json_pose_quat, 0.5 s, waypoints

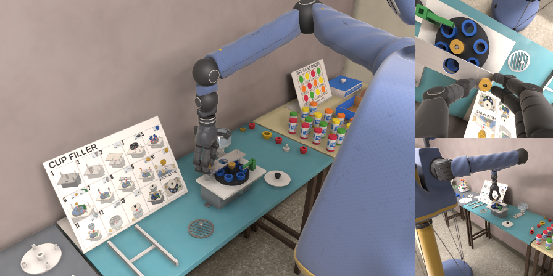R 683 -71 171, 0 0 -100, -38 93 0, 31, tips 0 -27 176, 15 27 178, -15 26 178. Base. Camera -128 696 961, 62 -59 -52, -69 -72 -1
{"arm": {"position": [0.683, -0.071, 0.171], "rotation": [0.001, 0.193, -0.981, 0.001], "gripper": 0.031, "thumb": [0.000, -0.027, 0.176], "index": [0.015, 0.027, 0.178], "middle": [-0.015, 0.026, 0.178]}, "base": [0.000, 0.000, 0.000]}

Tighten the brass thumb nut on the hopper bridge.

{"arm": {"position": [0.685, -0.069, 0.171], "rotation": [0.001, 0.618, -0.786, 0.001]}, "base": [0.000, 0.000, -0.001]}
